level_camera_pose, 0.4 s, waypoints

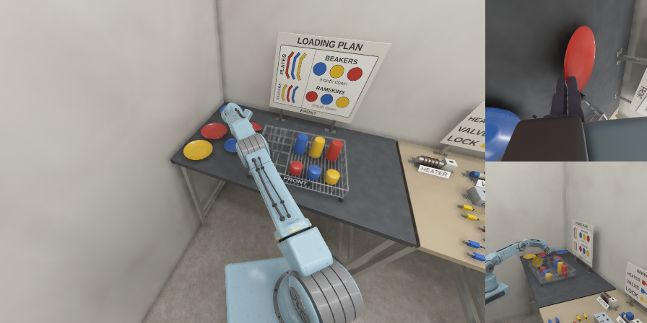R 25 637 846, 39 78 49, 49 -62 62, 3. Base. Camera 679, 0 73 68, 100 0 0
R506659461539578549549438562003 B500500500

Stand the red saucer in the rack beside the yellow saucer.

R508639457529586543566450556000
